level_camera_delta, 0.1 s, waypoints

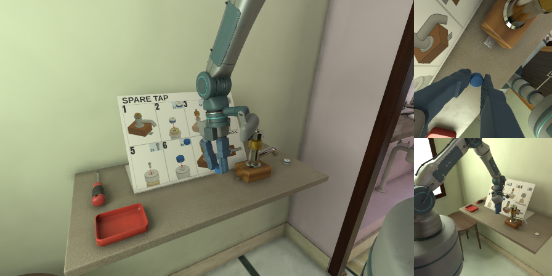R 54 312 562, 14 98 -13, 73 -19 -66, 25. Base. Camera 381, 1 36 93, 100 -2 0

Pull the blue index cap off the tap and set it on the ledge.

R496536498501499501475 B500501500
